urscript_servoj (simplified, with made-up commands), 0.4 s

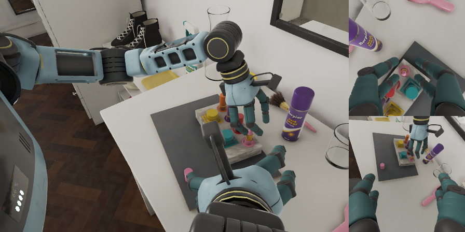R joints 28 36 -8 136 73 -94 62, 424 -111 252, 39 64 -66, 92 -23 32, 112, tips 19 -66 131, 19 66 131, -19 66 131, -19 -66 131. L joints 55 24 -45 87 57 -88 82, 581 78 118, 26 -33 -91, -78 -63 0, 29, tips 19 23 131, 19 -22 131, -19 -23 131, -19 23 131. Torso joints 623. Camera 305 -282 572, 16 71 -69, 95 -31 -10
right: servoj([0.4832, 0.6289, -0.1363, 2.3788, 1.2726, -1.6322, 1.0852])
right: rq_move(0)
right: set_thumb([0.019, -0.066, 0.131])
right: set_index([0.019, 0.066, 0.131])
right: set_middle([-0.019, 0.066, 0.131])
right: set_ring([-0.019, -0.066, 0.131])
left: servoj([0.9585, 0.4118, -0.7840, 1.5105, 0.9971, -1.5357, 1.4293])
left: rq_move(189)
left: set_thumb([0.019, 0.023, 0.131])
left: set_index([0.019, -0.022, 0.131])
left: set_middle([-0.019, -0.023, 0.131])
left: set_ring([-0.019, 0.023, 0.131])
set_torso([0.623])

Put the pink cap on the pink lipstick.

left: servoj([0.8138, 0.5001, -0.7851, 1.9117, 0.9243, -1.6279, 1.7386])
left: rq_move(188)
left: set_index([0.019, -0.023, 0.131])
